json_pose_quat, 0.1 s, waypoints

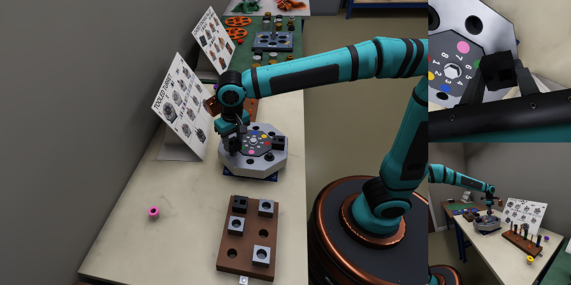R 662 66 934, 0 0 -100, 73 68 0, 44. Camera 557 710 1573, 19 -70 -69, -98 -19 -7
{"arm": {"position": [0.662, 0.066, 0.934], "rotation": [0.000, 0.399, 0.917, 0.000], "gripper": 0.044}}

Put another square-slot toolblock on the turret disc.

{"arm": {"position": [0.662, 0.066, 0.925], "rotation": [0.002, 0.400, 0.917, 0.000], "gripper": 0.032}}
